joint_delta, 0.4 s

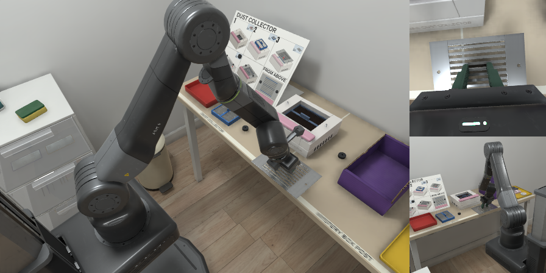R joints 19 48 93 24 15 -36, 571 -214 19, 44 -4 -90, -9 -100 0, 36. Torso joints 425. Camera 25 -478 765, 43 55 -72, 73 -68 -7

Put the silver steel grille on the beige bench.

R500500500500501500516
